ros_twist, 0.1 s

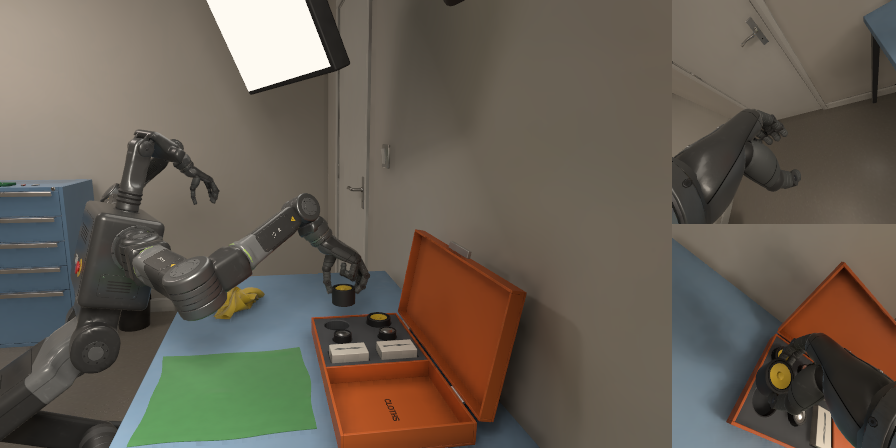R 490 -505 901, 0 0 -100, 90 -43 0, 51, tips 15 13 124, 24 79 125, 6 79 125, -10 42 56, -22 42 51. L 429 373 1015, 0 0 -100, -100 0 0, 57, tips 15 -11 124, 21 -83 126, 4 -83 125, -12 -84 122, -27 -85 109. Base. Camera -111 -1374 1267, 54 82 -19, 83 -55 0

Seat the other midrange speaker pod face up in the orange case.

right_twist: {linear: {x: -0.087, y: -0.048, z: -0.094}, angular: {x: 0.00, y: 0.00, z: 0.00}}
right_gripper: {position: 0.036}
right_thumb: {thumb_x: 0.000, thumb_y: 0.000, thumb_z: 0.000}
right_index: {index_x: 0.000, index_y: 0.000, index_z: 0.000}
right_middle: {middle_x: 0.000, middle_y: 0.000, middle_z: 0.000}
right_ring: {ring_x: 0.000, ring_y: 0.000, ring_z: 0.000}
right_little: {little_x: 0.000, little_y: 0.000, little_z: 0.000}
left_twist: {linear: {x: 0.000, y: 0.000, z: 0.000}, angular: {x: 0.00, y: 0.00, z: 0.00}}
left_gripper: {position: 0.057}
left_thumb: {thumb_x: 0.000, thumb_y: 0.000, thumb_z: 0.000}
left_index: {index_x: 0.000, index_y: 0.000, index_z: 0.000}
left_middle: {middle_x: 0.000, middle_y: 0.000, middle_z: 0.000}
left_ring: {ring_x: 0.000, ring_y: 0.000, ring_z: 0.000}
left_little: {little_x: 0.000, little_y: 0.000, little_z: 0.000}
cmd_vel: {linear: {x: 0.000, y: 0.000}, angular: {z: 0.00}}
